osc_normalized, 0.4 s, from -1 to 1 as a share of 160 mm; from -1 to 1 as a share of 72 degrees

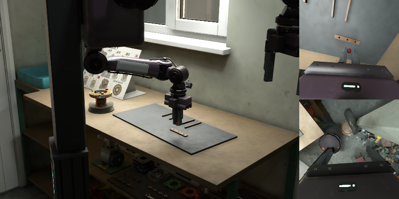R 343 -496 1226, 0 0 -100, 0 -100 0, 110. L 371 182 870, 1 1 -100, 49 -87 0, 13. Base. Camera -236 -1201 1466, 31 90 -31, 94 -33 0

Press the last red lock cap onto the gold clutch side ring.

[0.000, 0.000, 0.000, 0.000, 0.000, 0.000, -1.00, 0.020, 0.469, 0.190, 0.044, -0.018, 0.333, 1.00, 0.000, 0.000, 0.000]
